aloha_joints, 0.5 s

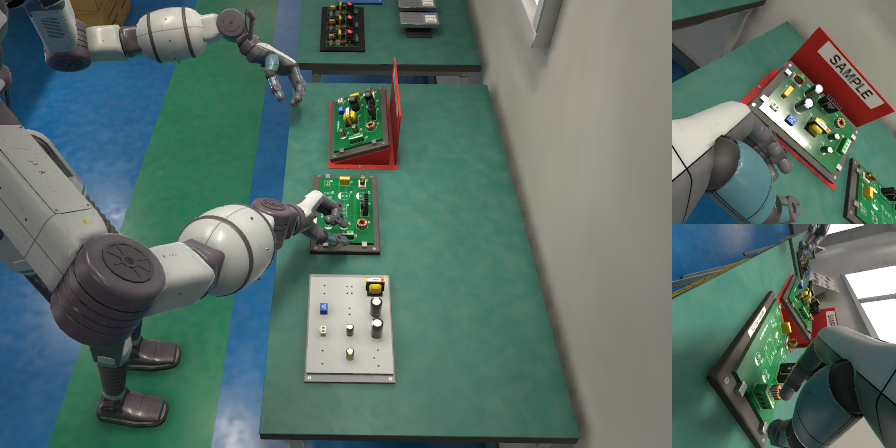R joints 80 44 -111 104 -22 -18 39, 654 -42 68, 72 8 -69, -2 100 10, 15, tips 21 34 153, 23 83 155, 9 55 93. L joints -10 30 24 106 76 -58 43, 493 427 101, 27 -87 -41, -78 -45 44, 30, tips 22 -33 153, 30 -83 154, 6 -83 154. Torso joints 546. Base. Camera 669 -1013 1122, -2 69 -73, 100 4 1
[-0.172, 0.521, 0.424, 1.858, 1.329, -1.014, 0.757, 0.25, 0.022, -0.033, 0.153, 0.030, -0.083, 0.154, 0.006, -0.083, 0.154, 1.394, 0.771, -1.938, 1.821, -0.380, -0.318, 0.683, 0.12, 0.021, 0.034, 0.153, 0.023, 0.083, 0.155, 0.009, 0.055, 0.093, 0.546, 0.000, 0.000, 0.000]

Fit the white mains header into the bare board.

[-0.171, 0.521, 0.424, 1.858, 1.329, -1.014, 0.757, 0.25, 0.021, -0.033, 0.153, 0.030, -0.083, 0.155, 0.006, -0.084, 0.154, 1.209, 1.003, -1.735, 1.859, -0.614, -0.167, 0.695, 0.12, 0.021, 0.033, 0.153, 0.023, 0.082, 0.155, 0.009, 0.055, 0.092, 0.546, 0.000, 0.000, 0.000]
